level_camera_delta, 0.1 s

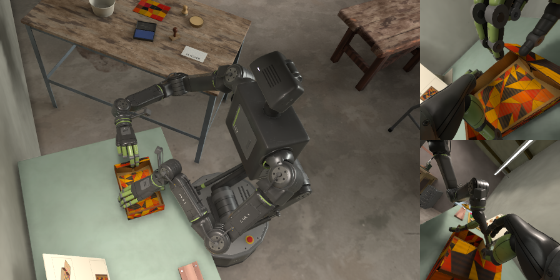R -107 1250 681, 20 71 -68, 19 -71 -68, 33, tips 15 22 124, 24 70 126, 6 71 126, -10 40 66, -22 39 60. L -66 1339 584, 4 100 1, 95 -4 30, 96, tips 15 37 106, 21 -130 107, 4 -130 108, -13 -131 105, -31 -125 84. Base. Camera 1371, 13 83 54, 99 -15 0

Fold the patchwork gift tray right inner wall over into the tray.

R481490546500500500501t500500500i500501500m500500501r500500500l500500500 L501511499498500502500t500490507i500506504m500500501r500500500l500500500 B500500500
